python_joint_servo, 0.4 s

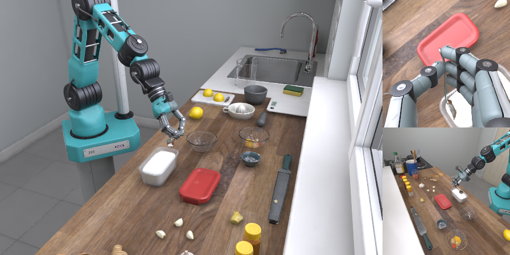R joints -27 17 118 4 4 106, 506 230 173, 62 25 -75, 21 -97 -14, 0, tips 0 -8 120, 19 2 121, 0 3 122, -19 3 123. Camera 1345 -89 674, -81 35 -47, 40 92 -1
arm.servo_j([-0.480, 0.290, 2.054, 0.066, 0.076, 1.859])
arm.gripper.move(0.000)
arm.move_thumb(0.000, -0.008, 0.120)
arm.move_index(0.019, 0.002, 0.121)
arm.move_middle(0.000, 0.003, 0.122)
arm.move_ring(-0.019, 0.003, 0.123)

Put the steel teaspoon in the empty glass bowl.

arm.servo_j([-0.385, 0.350, 2.024, -0.367, 0.012, 1.780])
arm.move_thumb(0.000, 0.014, 0.107)
arm.move_index(0.019, -0.007, 0.117)
arm.move_middle(0.000, -0.015, 0.111)
arm.move_ring(-0.019, -0.006, 0.118)
